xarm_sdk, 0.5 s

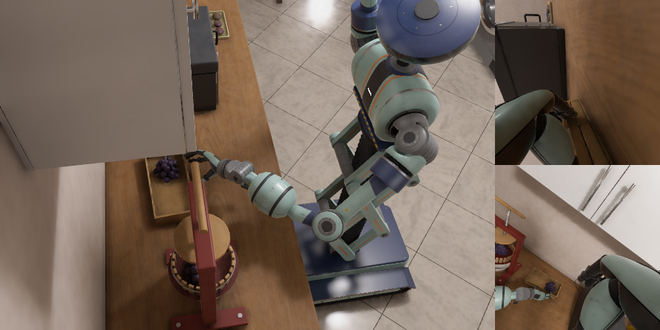R 313 -3 734, 0 0 -100, 100 0 0, 96, tips 15 -12 123, 21 106 124, 4 106 125, -13 107 122. L 696 22 42, 83 0 -55, -1 100 0, 96, tips 15 15 122, 21 -104 125, 4 -110 124, -13 -109 120. Camera 731 1001 1450, -13 -57 -81, -98 17 4
right.set_servo_cartesian([313.3, -3.4, 734.4, 180.0, 0.0, 89.9])
right.set_gripper_position(850)
right.move_thumb(14.9, -12.0, 123.1)
right.move_index(21.1, 105.6, 124.2)
right.move_middle(3.9, 106.3, 125.3)
right.move_ring(-12.6, 106.7, 121.6)
left.set_servo_cartesian([695.9, 22.3, 42.2, -179.7, 56.5, -179.3])
left.set_gripper_position(850)
left.move_thumb(14.8, 15.5, 121.8)
left.move_index(21.0, -104.1, 124.7)
left.move_middle(4.1, -109.5, 123.9)
left.move_ring(-12.8, -109.2, 120.4)

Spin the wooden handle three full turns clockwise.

right.set_servo_cartesian([314.5, -3.4, 734.2, 180.0, 0.0, 89.9])
left.set_servo_cartesian([762.4, 23.8, 41.2, -179.9, 56.4, -182.0])
left.move_thumb(14.8, 14.3, 121.9)
left.move_index(21.6, -108.2, 122.8)
left.move_middle(3.9, -108.0, 124.0)
left.move_ring(-12.8, -109.4, 120.4)
